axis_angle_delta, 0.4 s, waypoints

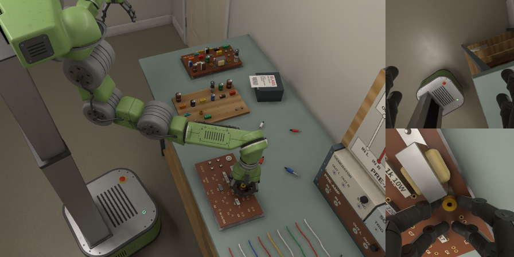R 385 -571 45, -5 -5 -100, 72 -70 0, 18, tips 18 -18 146, 18 17 146, -18 10 146, -18 -8 146. L 441 446 191, 0 0 -100, 80 -60 0, 126, tips 18 74 147, 18 -74 147, -18 -74 147, -18 74 147. Base. Camera -103 -962 1124, 36 52 -77, 82 -58 -1

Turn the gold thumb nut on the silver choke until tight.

right position: 0.3 -0.3 0.1; rotation: 0.00 0.00 1.00 15.8; gripper: 2.3; thumb: 0.0 -0.2 0.1; index: 0.0 0.3 0.1; middle: 0.0 0.8 0.0; ring: 0.0 -1.0 0.1
left position: 0.0 0.0 0.0
base: 0.0 0.0 0.0
